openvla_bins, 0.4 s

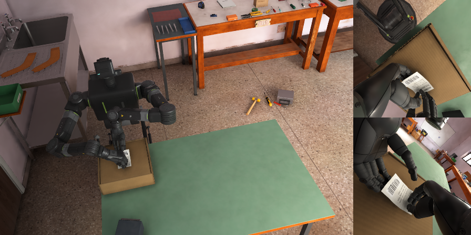R -317 265 1785, 13 71 69, 97 -23 5, 3, tips 15 38 124, 21 56 125, 4 56 125, -13 57 121, -28 59 109. L -310 190 1815, 19 94 -29, 10 -31 -95, 61, tips 15 -9 125, 21 -85 126, 4 -84 126, -13 -85 122, -27 -86 109. Base. Camera 1499, -8 -73 -68

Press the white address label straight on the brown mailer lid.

128 128 128 128 128 128 16 128 128 128 128 128 128 128 128 128 128 128 128 128 128 128 127 125 130 128 128 128 162 128 128 128 128 128 128 128 128 128 128 128 128 128 128 128 128 128 128
